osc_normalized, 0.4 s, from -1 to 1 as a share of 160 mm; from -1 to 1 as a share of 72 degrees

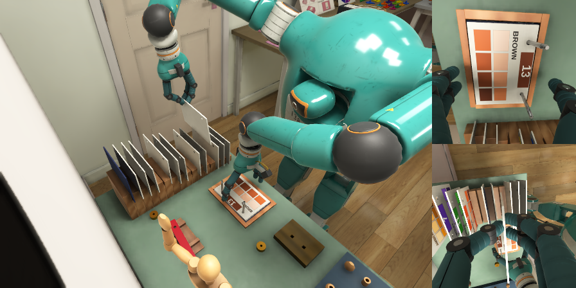R 391 -282 1032, -17 2 -99, -98 5 17, 0, tips 0 -7 144, 12 7 146, -12 7 146. L 351 -47 816, 8 -1 -100, 100 -1 8, 123, tips 0 71 145, 12 -68 146, -12 -68 146. Base. Camera 728 307 1472, -45 -58 -68, -78 62 -1

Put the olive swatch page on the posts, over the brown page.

[0.229, 0.242, -0.105, 0.024, 0.213, -0.048, 1.00, 0.000, 0.000, 0.000, 0.000, 0.000, 0.000, 0.000, 0.000, 0.000, 0.015, -0.069, 0.368, -0.017, -0.203, -0.038, -0.92, 0.000, 0.000, 0.000, 0.000, 0.000, 0.000, 0.000, 0.000, 0.000, 0.000, 0.000, 0.000]
